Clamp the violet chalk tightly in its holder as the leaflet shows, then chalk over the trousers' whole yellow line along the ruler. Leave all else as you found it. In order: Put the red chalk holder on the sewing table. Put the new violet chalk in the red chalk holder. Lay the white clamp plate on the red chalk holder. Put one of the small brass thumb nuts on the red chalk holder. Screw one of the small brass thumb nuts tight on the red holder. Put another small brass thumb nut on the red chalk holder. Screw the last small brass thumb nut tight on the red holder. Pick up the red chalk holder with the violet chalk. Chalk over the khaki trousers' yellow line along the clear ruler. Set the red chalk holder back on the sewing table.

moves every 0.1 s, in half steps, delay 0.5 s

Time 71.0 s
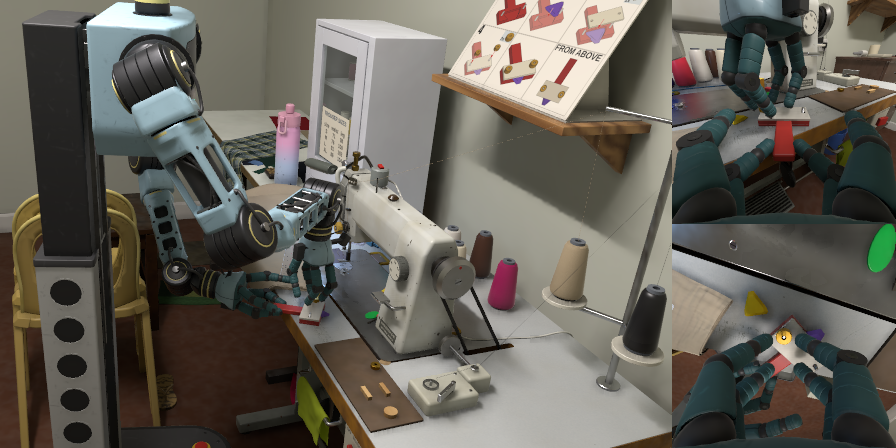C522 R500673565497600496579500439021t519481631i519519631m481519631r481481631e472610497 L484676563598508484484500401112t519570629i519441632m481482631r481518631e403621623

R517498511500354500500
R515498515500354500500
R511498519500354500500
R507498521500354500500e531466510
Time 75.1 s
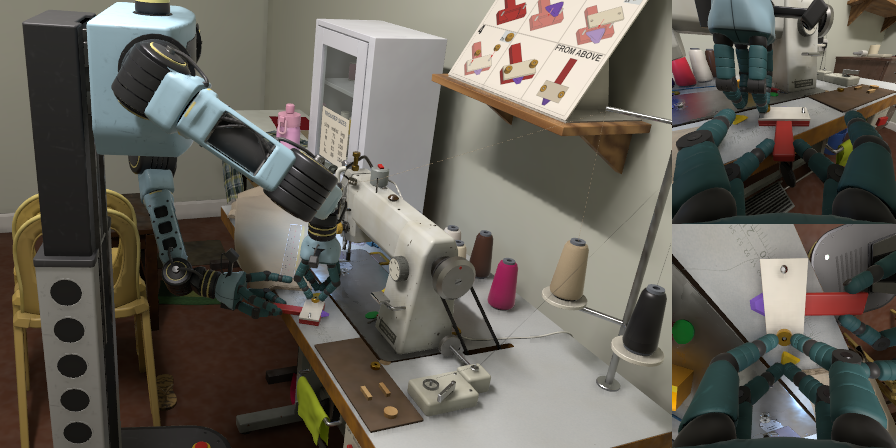C522 R505674572502600505407500536011t519487631i519514631m481506631r481494630e491589501 L484676563598508484484500401112t519570629i519441632m481482631r481518631e404621623

R501506480500632500500
R497506480500632500500
R491506481500632498500e476526492
R489506483500632498500e476526492
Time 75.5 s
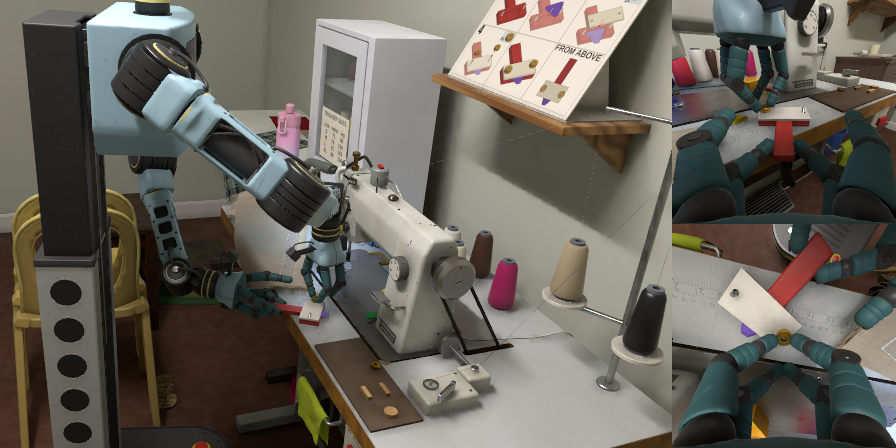C522 R507674570504600502451500587011t518487631i519514631m481506631r481494630e489592500 L484676563598508484484500401112t519570629i519441632m481482631r481518631e404621623

R485506485500632498500t500508498i500490497m500491496r500509496e474528494
R483506487498630500500t500509497i500489496m500490495r500510495
R483506491498616500500t500510496i500488495m500489494r500512494
R484504495498600500500t500511496i500486495m500487494r500513494
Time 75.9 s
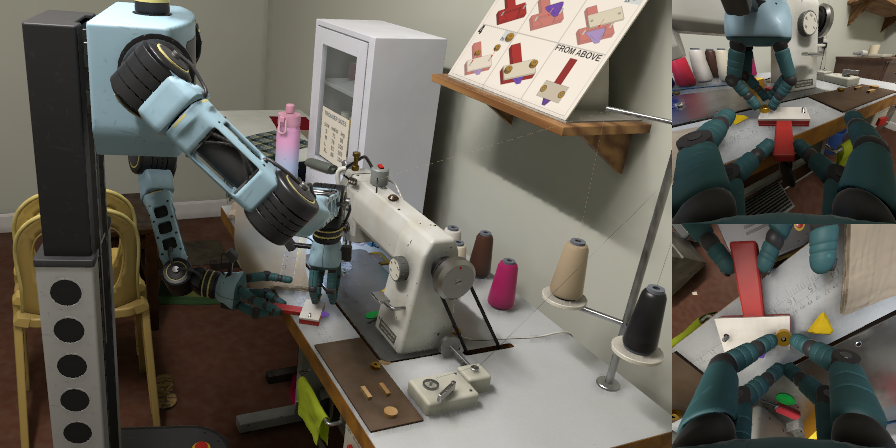C522 R507674566504600498537500593012t518486631i519514631m481506631r481494630e484598497 L484676563598508484484500401112t519570629i519441632m481482631r481518631e404621623

R484504497500590500500t500512496i500485494m500486493r500514493
R486504499500584498500i500484493m500485492r500515492
R486504501498582498500t500513495i500482492m500484491r500516491
R486504503498582500500e479516507
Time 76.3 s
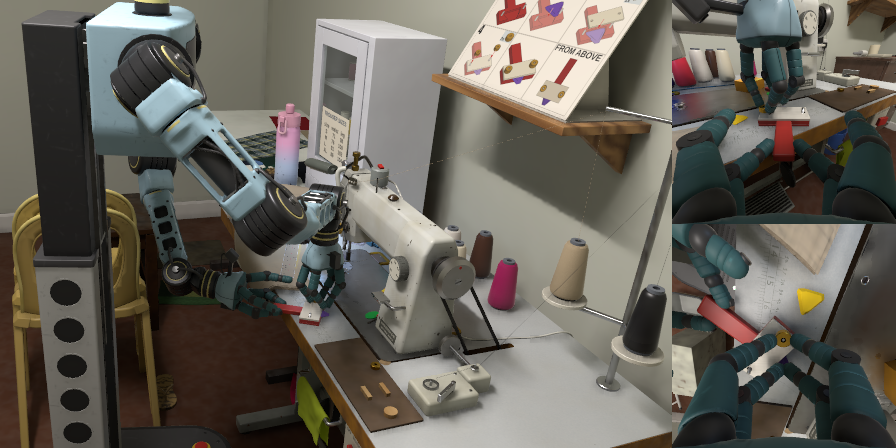C522 R505675564502600495591500541012t518486631i519514631m481505630r481494630e480603496 L484676563598508484484500401112t519570629i519441632m481482631r481518631e403621623

R486504505498584500500t501515494i500480491m500482490r500518490
R488504505500584500500i500479491m500481489r500519490
R487504507500582500500t501516493i500478489m500480488r500520488
R489504507500582500500t500517493i499477489m500479487r500521488
